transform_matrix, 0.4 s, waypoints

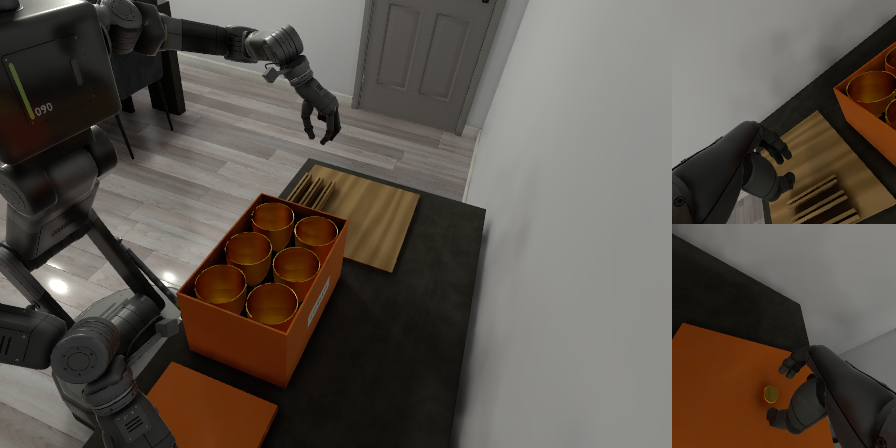R 598 -366 91, 0 0 -100, 94 -34 0, 52, tips 15 14 124, 24 80 125, 6 80 125, -10 40 66, -22 39 60. L 490 336 272, 0 0 -100, -100 -10 0, 18, tips 13 -30 124, 22 -63 125, 4 -64 125, -9 -40 59, -21 -38 54. Base. Camera 887 -503 826, -27 69 -67, 90 43 9
right matrix: 0.337 0.942 -0.002 0.598 0.942 -0.337 0.001 -0.366 0.000 -0.003 -1.000 0.091; gripper: 0.052; thumb: 0.015 0.014 0.124; index: 0.024 0.080 0.125; middle: 0.006 0.080 0.125; ring: -0.010 0.040 0.066; little: -0.022 0.039 0.060
left matrix: 0.097 -0.995 0.003 0.490 -0.995 -0.097 -0.002 0.336 0.003 -0.002 -1.000 0.272; gripper: 0.018; thumb: 0.013 -0.030 0.124; index: 0.022 -0.063 0.125; middle: 0.004 -0.064 0.125; ring: -0.009 -0.040 0.059; little: -0.021 -0.038 0.054
base: 0.000 0.000 0.000

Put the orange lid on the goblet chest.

right matrix: 0.329 0.944 0.005 0.599 0.944 -0.329 0.001 -0.368 0.003 0.005 -1.000 0.056; gripper: 0.036; thumb: 0.015 0.022 0.124; index: 0.024 0.071 0.125; middle: 0.006 0.072 0.125; ring: -0.010 0.041 0.066; little: -0.021 0.039 0.060
left matrix: 0.096 -0.995 0.002 0.490 -0.995 -0.096 -0.002 0.336 0.002 -0.002 -1.000 0.272; thumb: 0.013 -0.031 0.124; index: 0.022 -0.063 0.126; ring: -0.010 -0.040 0.059
